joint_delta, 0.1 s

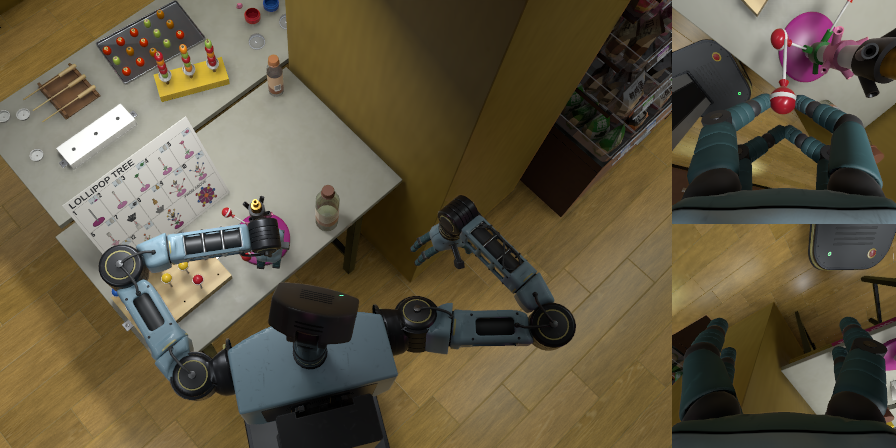R joints 70 114 -63 139 102 -90 -63, 276 -386 243, 0 0 -100, 0 100 0, 112, tips 19 -66 131, 19 66 131, -19 66 131, -19 -66 131. L joints 97 29 -92 122 -95 85 74, 377 24 223, 19 -6 -98, 92 -34 19, 19, tips 18 16 129, 19 -19 131, -19 -4 125, -19 6 126. Torso joints 637. Base. Camera -233 55 1897, 36 -11 -93, -24 -97 3

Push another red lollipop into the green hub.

R501501500500502501499500r500500500 L498240432305437541555485t501470484i500545468m500529478r500471478 B500500500
